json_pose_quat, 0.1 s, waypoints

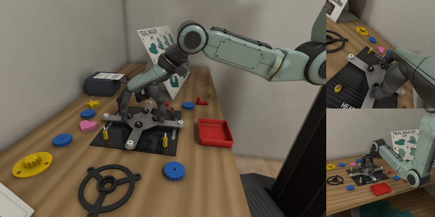R 588 -86 41, 0 1 -100, 95 -31 0, 97, tips 19 0 149, 31 114 151, 7 119 150, -14 52 67. Camera 611 375 317, -16 -86 -48, -99 17 2
{"arm": {"position": [0.588, -0.086, 0.041], "rotation": [0.001, -0.808, -0.589, -0.004], "gripper": 0.097, "thumb": [0.019, 0.000, 0.149], "index": [0.031, 0.114, 0.151], "middle": [0.007, 0.119, 0.150], "ring": [-0.014, 0.052, 0.067]}}

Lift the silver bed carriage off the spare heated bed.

{"arm": {"position": [0.587, -0.086, 0.029], "rotation": [0.001, -0.810, -0.587, 0.002], "gripper": 0.082, "thumb": [0.019, 0.025, 0.149], "index": [0.027, 0.105, 0.152], "middle": [0.011, 0.102, 0.150]}}
